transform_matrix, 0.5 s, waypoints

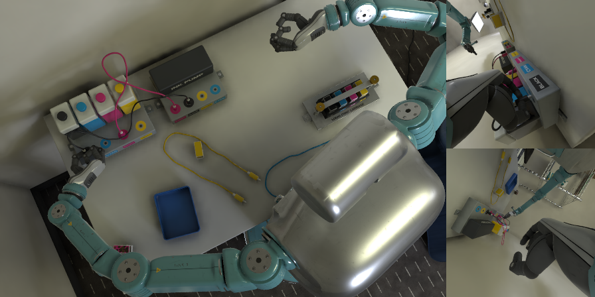R 494 -187 278, 88 38 -28, -40 92 0, 10, tips 17 29 106, 17 65 108, 6 44 74. L 646 394 68, 89 -24 -40, 26 97 0, 2, tips 17 -34 106, 18 -57 108, 6 -45 63. Base. Camera 184 260 1407, 14 -12 -98, -67 -74 0
right matrix: -0.258 -0.398 0.880 0.494 -0.114 0.917 0.381 -0.187 -0.959 -0.002 -0.282 0.278; gripper: 0.010; thumb: 0.017 0.029 0.106; index: 0.017 0.065 0.108; middle: 0.006 0.044 0.074
left matrix: -0.384 0.259 0.886 0.646 0.100 0.966 -0.239 0.394 -0.918 -0.003 -0.397 0.068; gripper: 0.002; thumb: 0.017 -0.034 0.106; index: 0.018 -0.057 0.108; middle: 0.006 -0.045 0.063
base: 0.000 0.000 0.000

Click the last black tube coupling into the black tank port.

right matrix: -0.259 -0.398 0.880 0.495 -0.115 0.917 0.381 -0.187 -0.959 -0.002 -0.283 0.277; gripper: 0.011
left matrix: -0.388 0.258 0.885 0.647 0.102 0.966 -0.237 0.395 -0.916 -0.001 -0.401 0.062; gripper: 0.000; thumb: 0.020 -0.052 0.096; index: 0.022 -0.040 0.096
